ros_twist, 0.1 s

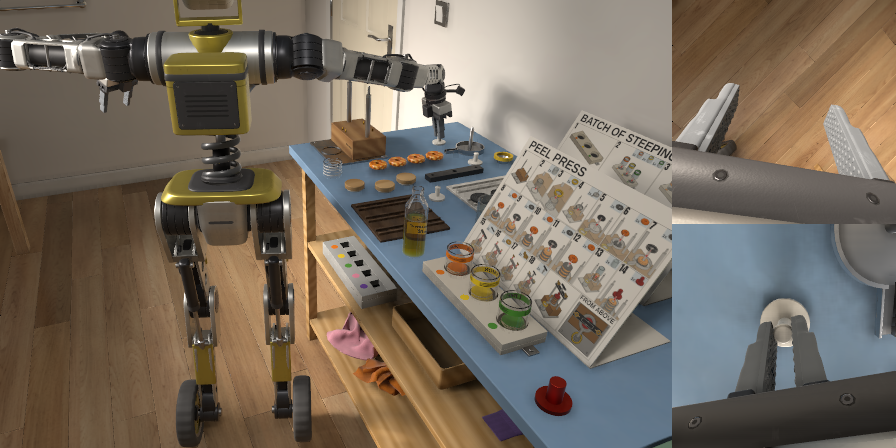R 436 -663 35, 7 -19 -98, -94 -33 0, 14. L 383 367 170, 26 32 -91, 78 -62 0, 72. Base. Camera -1360 -214 716, 87 -5 -49, -6 -100 0

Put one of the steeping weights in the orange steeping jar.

right_twist: {linear: {x: -0.014, y: 0.003, z: 0.038}, angular: {x: 0.00, y: 0.00, z: 0.00}}
right_gripper: {position: 0.008}
left_twist: {linear: {x: 0.000, y: 0.000, z: 0.000}, angular: {x: 0.00, y: 0.00, z: 0.00}}
left_gripper: {position: 0.072}
cmd_vel: {linear: {x: 0.000, y: 0.000}, angular: {z: 0.00}}
